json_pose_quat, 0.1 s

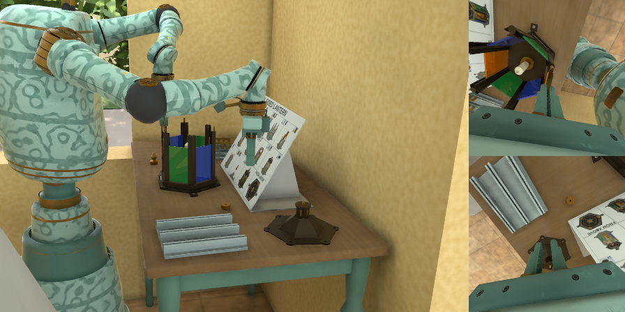R 520 -356 963, 0 0 -100, 26 97 0, 17. L 328 -7 987, 0 4 -100, -100 0 0, 3. Base. Camera 206 -1505 1336, 22 93 -29, 97 -22 2
{"right": {"position": [0.520, -0.356, 0.963], "rotation": [0.000, -0.129, -0.992, -0.001], "gripper": 0.017}, "left": {"position": [0.328, -0.007, 0.987], "rotation": [0.015, -0.709, 0.705, 0.013], "gripper": 0.003}, "base": [0.000, 0.000, 0.000]}

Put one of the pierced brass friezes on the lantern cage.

{"right": {"position": [0.519, -0.357, 0.963], "rotation": [0.001, -0.129, -0.992, -0.001]}, "left": {"position": [0.327, -0.008, 0.986], "rotation": [0.014, -0.709, 0.705, 0.011], "gripper": 0.000}}
